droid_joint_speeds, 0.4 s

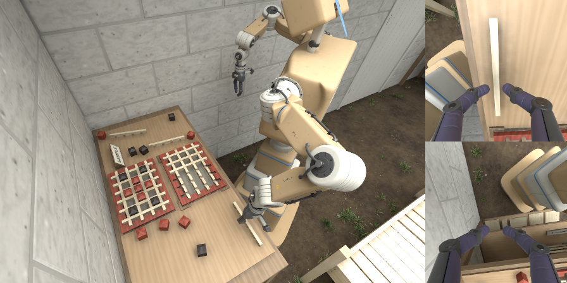R joints 104 14 -110 103 -70 9 39, 360 -136 981, 0 0 -100, -76 65 0, 20, tips 0 -19 146, 0 18 147. L joints 73 140 -139 128 -26 -13 -60, -35 472 864, 13 -7 -99, 49 87 0, 20, tips 0 19 147, 0 -18 147. Torso joints 578. Base. Camera -111 870 1718, 37 -58 -73, -84 -55 1

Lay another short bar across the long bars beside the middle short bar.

[0.00, 0.01, 0.00, 0.01, 0.00, 0.00, 0.00, 0.83, 0.000, 0.000, 0.000, 0.000, 0.000, 0.000, 0.18, -0.15, -0.29, -0.17, 0.17, -0.05, -0.05, 0.84, 0.000, 0.000, 0.000, 0.000, 0.000, 0.000, -0.002, 0.000, 0.000, 0.000]
